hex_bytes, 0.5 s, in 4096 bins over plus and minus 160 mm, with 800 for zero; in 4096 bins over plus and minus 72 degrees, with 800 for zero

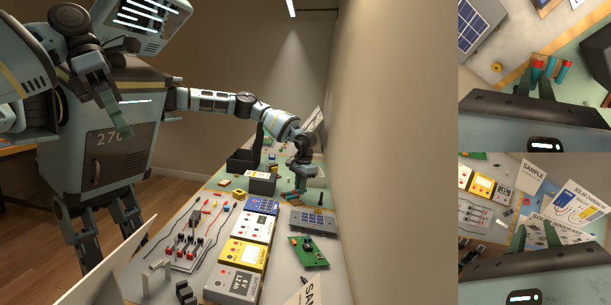R -183 99 455, 52 79 -34, 18 -49 -85, 36. L 310 441 982, 0 100 0, -40 0 92, 17. Base. Camera 505, 1 29 96, 100 -5 0

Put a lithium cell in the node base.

800800800800800800AC9B527435097FE7FF6FAFFB800800800
